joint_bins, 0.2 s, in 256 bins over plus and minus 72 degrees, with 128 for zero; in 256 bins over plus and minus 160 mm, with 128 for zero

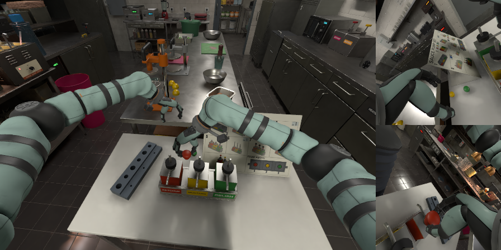R joints 67 26 -56 85 117 -85 -16, 426 50 279, -1 -1 -100, -24 97 0, 25, tips 14 18 104, 20 57 105, 5 54 104. L joints 77 46 -72 67 123 -61 -15, 597 130 293, 0 0 -100, -50 87 0, 59, tips 13 -3 104, 20 -75 105, 5 -75 105. Torso joints 381. Base. Head 6 41. Camera 88 9 720, 74 7 -67, 10 -100 0

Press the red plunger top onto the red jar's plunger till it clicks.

134 117 127 114 128 128 125 34 128 128 128 128 128 128 128 128 128 128 128 128 128 128 128 128 188 128 128 128 128 128 128 128 128 128 128 128 128 128 128 128
